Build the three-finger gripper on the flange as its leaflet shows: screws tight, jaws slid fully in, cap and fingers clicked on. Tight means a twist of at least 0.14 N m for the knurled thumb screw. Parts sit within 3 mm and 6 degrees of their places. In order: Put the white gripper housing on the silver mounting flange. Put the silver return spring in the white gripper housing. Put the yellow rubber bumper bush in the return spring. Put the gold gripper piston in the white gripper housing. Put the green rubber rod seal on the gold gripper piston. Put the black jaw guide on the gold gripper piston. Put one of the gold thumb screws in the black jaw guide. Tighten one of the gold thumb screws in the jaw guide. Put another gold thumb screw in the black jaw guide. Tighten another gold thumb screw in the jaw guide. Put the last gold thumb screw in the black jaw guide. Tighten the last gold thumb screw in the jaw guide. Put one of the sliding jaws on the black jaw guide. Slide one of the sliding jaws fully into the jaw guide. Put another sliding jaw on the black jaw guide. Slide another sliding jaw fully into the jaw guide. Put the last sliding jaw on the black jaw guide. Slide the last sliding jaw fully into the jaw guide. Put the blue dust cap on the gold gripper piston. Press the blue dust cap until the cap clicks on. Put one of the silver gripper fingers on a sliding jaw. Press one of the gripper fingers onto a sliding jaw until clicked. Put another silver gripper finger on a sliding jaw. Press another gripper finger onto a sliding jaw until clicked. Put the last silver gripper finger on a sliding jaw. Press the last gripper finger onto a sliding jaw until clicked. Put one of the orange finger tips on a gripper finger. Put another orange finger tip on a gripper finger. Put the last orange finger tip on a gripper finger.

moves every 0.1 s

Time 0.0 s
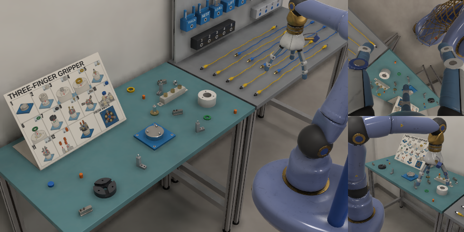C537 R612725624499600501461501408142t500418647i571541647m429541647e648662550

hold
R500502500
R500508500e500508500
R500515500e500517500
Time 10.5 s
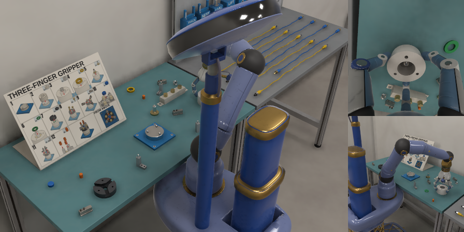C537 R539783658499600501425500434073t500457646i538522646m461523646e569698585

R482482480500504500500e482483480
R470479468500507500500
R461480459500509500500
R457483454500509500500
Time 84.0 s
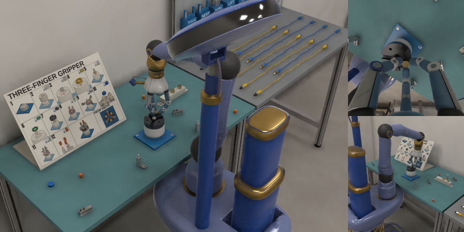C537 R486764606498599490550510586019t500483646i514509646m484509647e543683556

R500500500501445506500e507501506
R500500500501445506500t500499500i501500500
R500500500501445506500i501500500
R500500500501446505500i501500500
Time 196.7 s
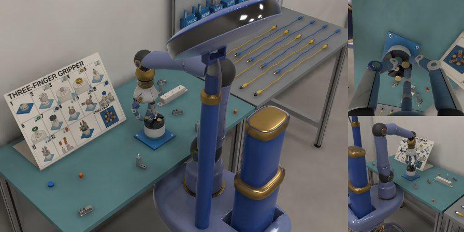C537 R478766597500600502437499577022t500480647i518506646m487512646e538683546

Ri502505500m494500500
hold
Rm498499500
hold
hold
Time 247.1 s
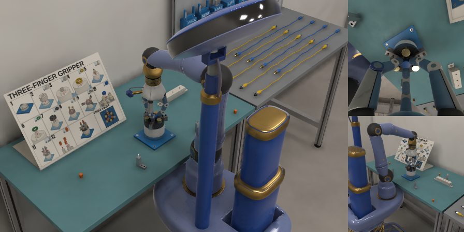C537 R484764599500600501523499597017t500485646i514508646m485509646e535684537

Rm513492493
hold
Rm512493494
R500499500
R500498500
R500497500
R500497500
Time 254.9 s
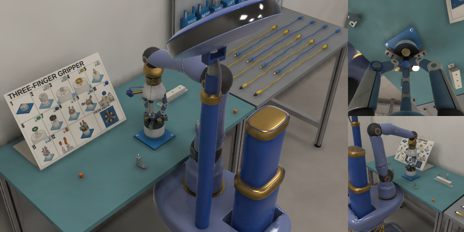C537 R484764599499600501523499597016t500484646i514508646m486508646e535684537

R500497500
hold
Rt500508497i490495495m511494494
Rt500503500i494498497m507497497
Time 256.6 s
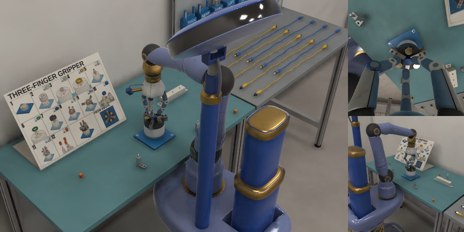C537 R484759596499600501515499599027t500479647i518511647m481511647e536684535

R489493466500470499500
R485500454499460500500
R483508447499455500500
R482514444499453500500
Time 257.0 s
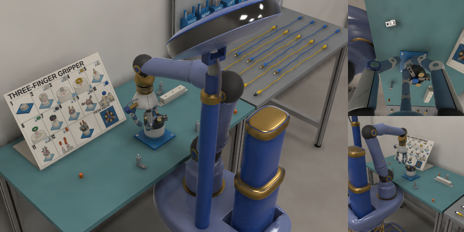C537 R477761576500600502457498590027t500479647i518511647m481511647e543686530

R484519447499455500500
R485522453499459500500
R489522467499471500500
R494520480498483501500
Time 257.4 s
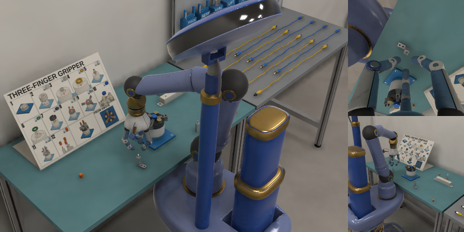C537 R472770558500600502418499557027t500479647i518511647m481511647e546686532

R497514491498492501500
R499507497
hold
hold
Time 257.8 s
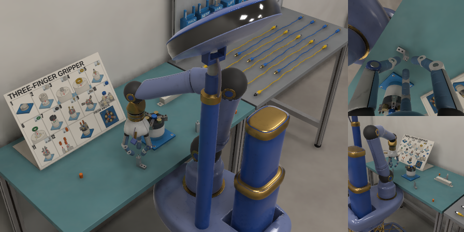C537 R471773557499600501415499553027t500479647i518511647m481511647e546686534

hold
R500507500
R500513500501500500500
R500514501
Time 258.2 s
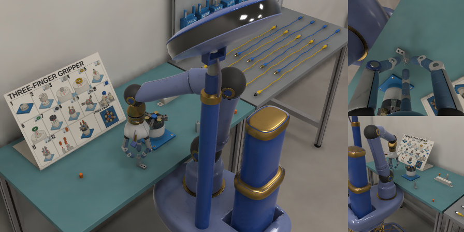C537 R471776557500600501416499553027t500479647i518511647m481511647e545685534

R500513500
R500510500
R500507500
R500504500
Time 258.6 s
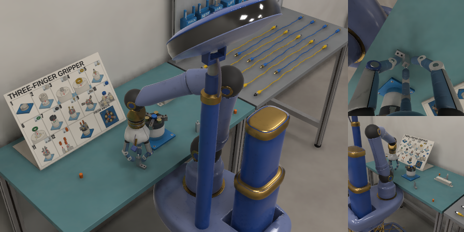C537 R471780557500600501415499553027t500479647i518511647m481511647e543685536

hold
R500500500
Rt500503500i497498500m503499500
Rt500506500i495497500m505498500
Rm505497500
Rt500506500i495497500m505497500
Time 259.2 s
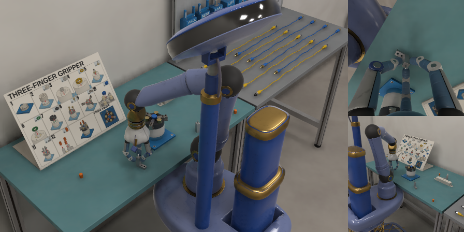C537 R471781557499600501416499553019t500483647i515509647m484509647e543685536

Rt500506500i495497500m505497500
Rt500506500i494497500m505497500
Rt500502498i495497497m504498497
Rt500505496i491495494m509495494
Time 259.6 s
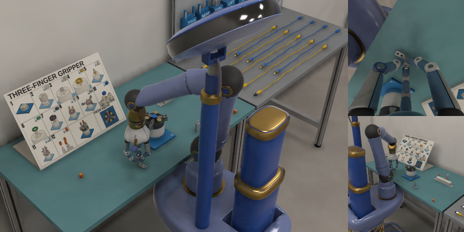C537 R471780557499600501416499553013t500487648i513507648m486508648e543685536

Rt500508495i488493492m513493492
hold
hold
hold
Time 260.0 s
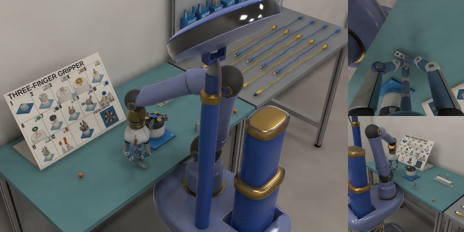C537 R471781557499600501416499553012t500487646i512506647m487507646e543685536

R500496500
R501491501500501500500
R502482507500506500500
R505473514500513500500
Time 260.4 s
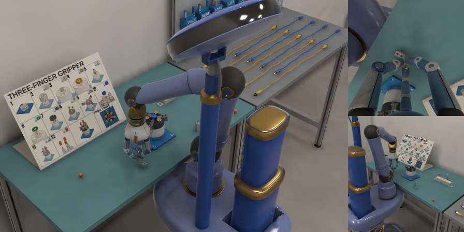C537 R472776558499600501418499557012t500487646i512506647m487507646e545685534

R508465526500525500500
R512461537500535499500
R514461545500542499500
R516462548500546499500i488495493m512495494e484499494
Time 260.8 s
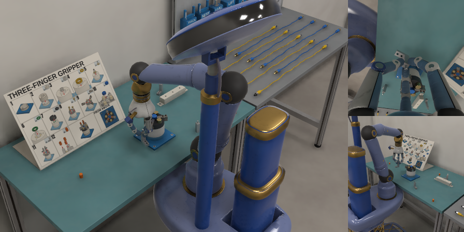C537 R476760572499600501453499588012t500487646i512506647m487507646e545687530

R516468547501546499500
R514475544501542499500
R511489534501532499500
R508500523501521499500
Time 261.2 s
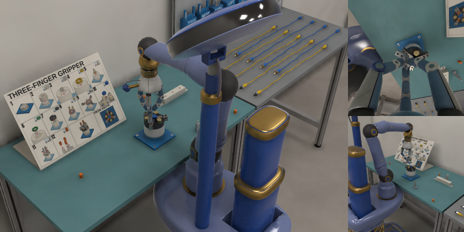C537 R482750590500600501511499599012t500487646i512507646m487507646e538685531

R504505510501511499500
R501504503
hold
R500501500
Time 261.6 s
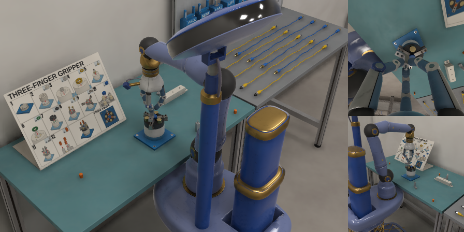C537 R483751593501600501521498598012t500487646i512507646m487507646e537685532

hold
hold
R500505500
R499510501499499500500
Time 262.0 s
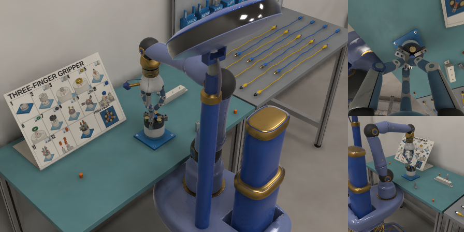C537 R483752593501600502520498598012t500487646i512507646m487507646e537685532

R499511501
R500509500500500500500
R501505499
R500501500
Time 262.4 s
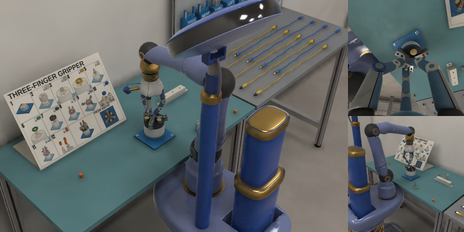C537 R483756593501600501520499598012t500487646i512507646m487507646e537685533

Ri487496494
hold
Rt500506498i490497496m509496496
Rt500502499i497498498m503499498
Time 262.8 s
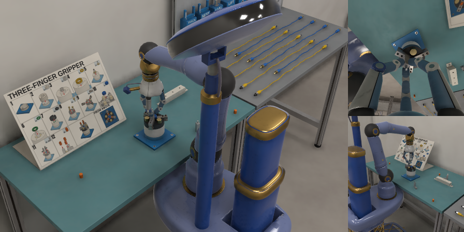C537 R483756593501600501520499598012t500488646i512507647m487507647e537685533

Rt500499500i501500500m499500500
Rt500498500m499500500
Rt500498500i501501500m499501500
Rt500498500i502501500m498501500
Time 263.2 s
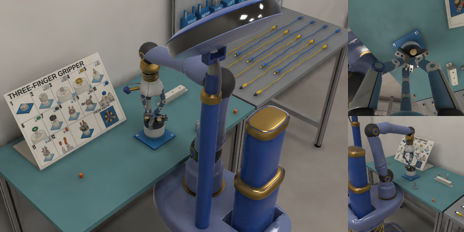C537 R483756593501600501520499598016t500485646i514508647m485508647e537685533

Rt500497499i503502499m498502499
Rt500498500
Rt500498500i501501500m499501500
hold
R500501500t500498500
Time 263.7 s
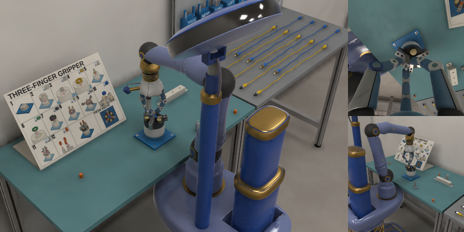C537 R483756593501600501520499598022t500482646i516509647m483510646e537685533

R500505501
R500509501500500501500
R501511500
R501510500500500501500
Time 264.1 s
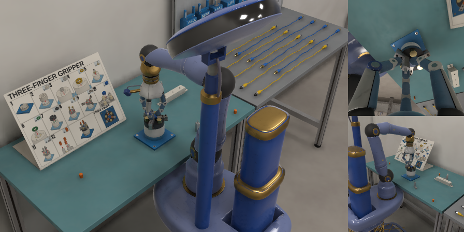C537 R483760593500600501520499598023t500481646i516509647m483510647e537685533

R500510500
R500509501
R500508500
R500509500
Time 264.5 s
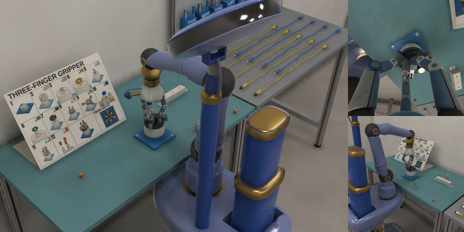C537 R483763593499600501520500598022t500482645i516509647m483510647e536684534

R500510501t500499502
R500511502t500498503
Rt500496504
Rm501500500
Rt500495505
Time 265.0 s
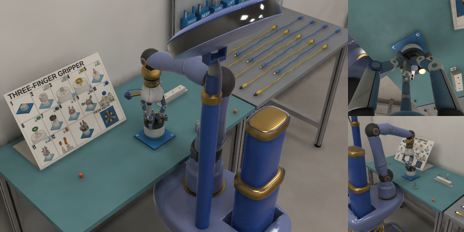C537 R483763593499600500520501598020t500485644i516509647m484510647e536684534

Rt500494505i501500500
Rt500493505
R500505503t500492505
R500499502t500491505
R500495501
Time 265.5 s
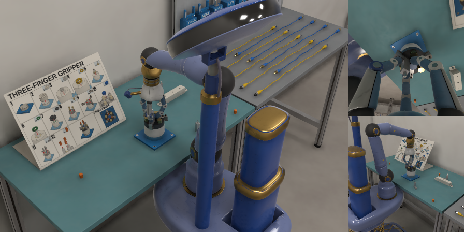C537 R483762594499600500520500598023t500480648i517510647m484510646e536685534

R500493499t500493503
R500494499t500499500
Rt500504498
Rt500505497
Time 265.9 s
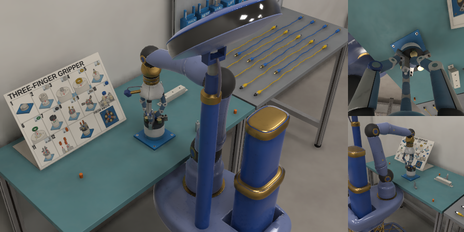C537 R483760593500600501520499598024t500478649i517510647m484510646e537685533

Rt500510498i497499500m502499500
Ri495498500m504497500
Rt500507499
Rt500504499i495497500m504497500
Rt500502499i499499499m501499499
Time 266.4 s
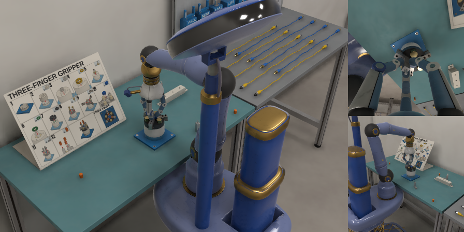C537 R483760593500600501520499598014t500486647i513508647m486508647e537685533

Rt500510496i489493494m511494494
Rt500518490i480488486m520488486
Rt500522487i474485481m526485481
hold
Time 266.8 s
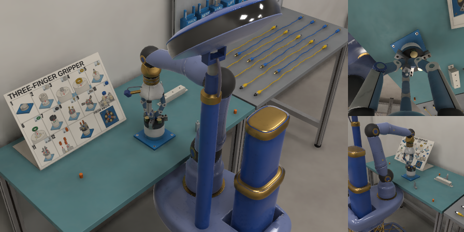C537 R483760593500600501520499598009t500489646i512506646m488506646e537685533

Rt500517490i478488485m523488485
Rt500513493i482491489m518491489
R500497500
R500496500
R500496500t500514492i480490488m520490488
R500495500t500516490i478489485m522489485
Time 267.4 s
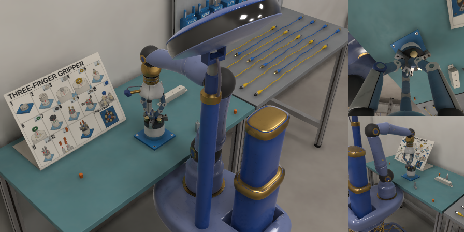C537 R483760593500600501520499598010t500489646i512507646m487507646e537685533

Rt500518489i475487483m525487483
Rt500519489i474487482m526487482
Rt500518489i474486481
hold
hold
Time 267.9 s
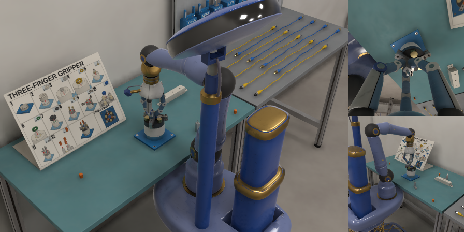C537 R483760593500600501520499598009t500490646i512507646m488507646e537685533

R500499500
R500500500t500513492i480489487m520490487
Rt500505498i493496497m507496497
R500499500t500499500i500501500m500501500
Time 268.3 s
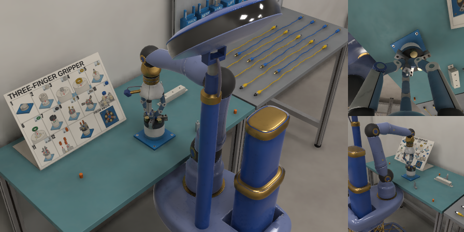C537 R483760593500600501520499598010t500489646i512507646m487506646e537685533

Ri501501500m499501500
Rt500499499i501501499m499502499
Rt500499499i501501499m499501499
Rt500497499i503502499m498502499
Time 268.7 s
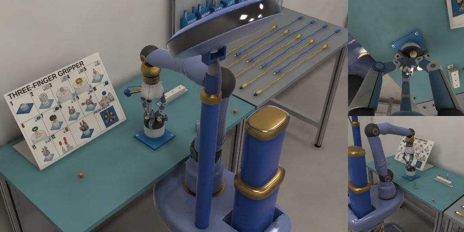C537 R483760593500600501520499598015t500487646i514508646m485508646e537685533

Ri503502500m498502500
Ri501501500
Rt500498501
Rt500497501i500500501m501500501
Rt500497501
hold
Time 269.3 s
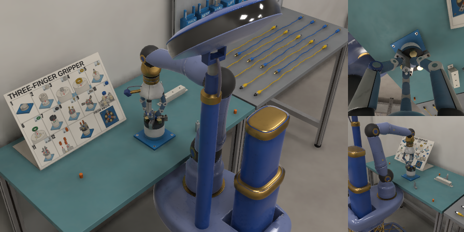C537 R483760593500600501520499598021t500482646i516510647m484510647e537685533

hold
R500491500t500499500m499500500
R500481500
R500473500
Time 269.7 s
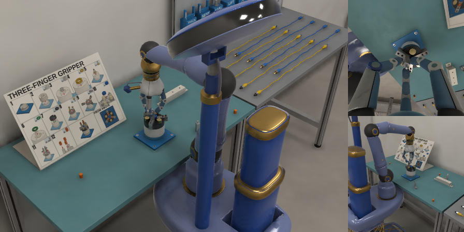C537 R483754593499600501520499598022t500481646i516510647m483510647e537685533

R501471501500499500500t500497500i503501500m498501500
R505479503500492500500
R511492505500484500500m498501500
R519502508500472499500i501501500
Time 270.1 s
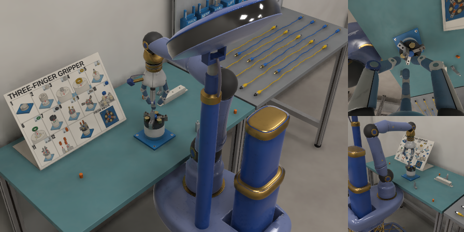C537 R486747595499600501503499600027t500478646i519510647m482510647e538685532

R525508511500462499500
R529512512499457500500
R530514511500455500500
R530514510500455499500
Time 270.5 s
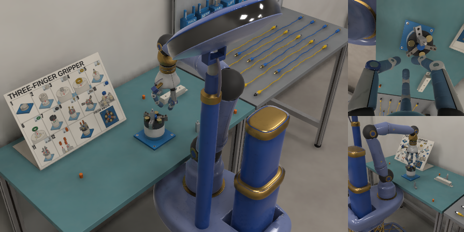C537 R499753600499600501442499581028t500478646i519511647m481511647e543686532

R530515510501455499500
R531516510501455499500
R531517509500455499500
R531518508500455499500
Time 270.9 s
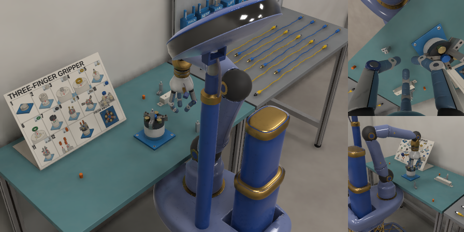C537 R512760604500600500404500527028t500478646i519511647m481511647e549686533

R532519508500455500500
R531519506501456500500
R528520506501460499500
R521518504501469499500
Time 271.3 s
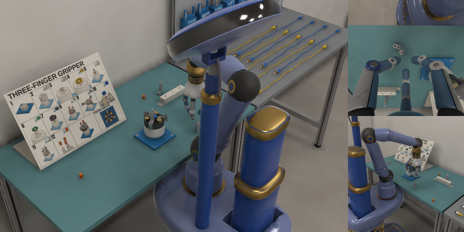C537 R525769607499600500406500466028t500478646i519511647m481511647e556688534

R514515503501479499500
R507509501501490499500
R502505500
R500502500
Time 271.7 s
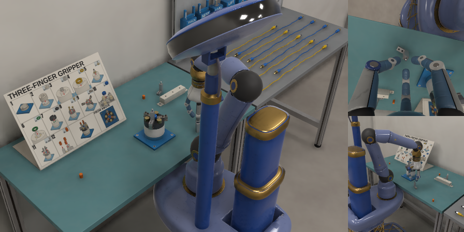C537 R527772607500600501412501453028t500478646i519511647m481511647e557688534

R500500500500500500500
hold
hold
R500507500
R500514500
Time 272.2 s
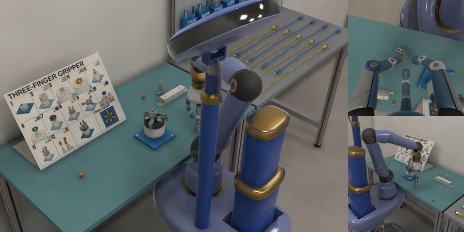C537 R527775607500600501412500453028t500478646i519511647m481511647e557688535

R500515500
R500513500
R500510500
R500507500
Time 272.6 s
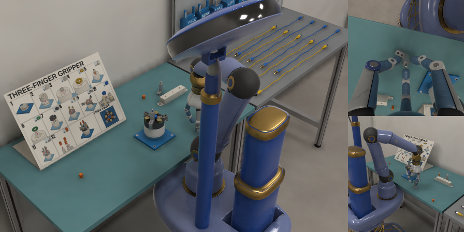C537 R527780607500600501412500453028t500478646i519511647m481511647e556687537

R500504500
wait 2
Rt500502501i497498500m503499500
Rt500504501i495497500m505498500
Rt500505500m505497500
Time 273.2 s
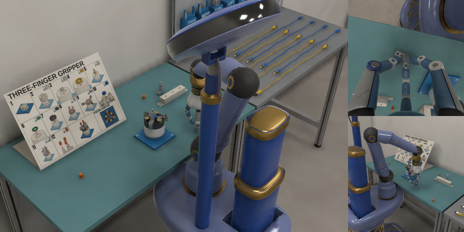C537 R527780607500600501412500453024t500480647i517510647m483510647e555687537

Rt500506500i495497500m505497500
Rt500506500i495497500m505497500
Rt500505500i495497500m505497500
Rt500502499i497498499m503499499
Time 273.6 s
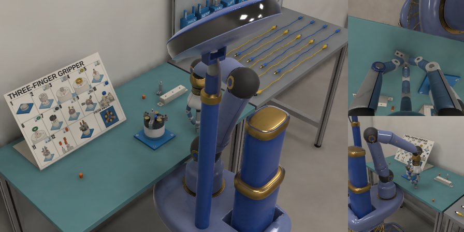C537 R527780607500600501412500453014t500486648i513508648m487508648e555687537

Rt500505497i493496496m507496496
Rt500508495i489494493m511494493
Rt500509495i487493492m512493492
Rm512494493
